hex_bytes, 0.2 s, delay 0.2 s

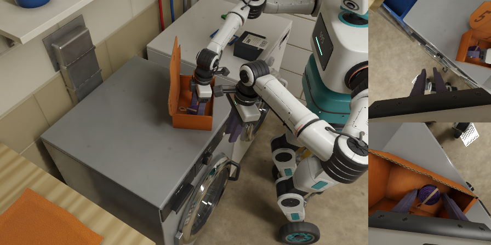R 33 944 878, -14 99 -2, 16 0 -99, 82. L 138 801 643, -14 99 1, -27 -5 96, 23. Base. Camera 962, -1 75 66, 100 1 0

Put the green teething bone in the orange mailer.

7BE7D85EB8008008005B1800800800800800800D13800800800
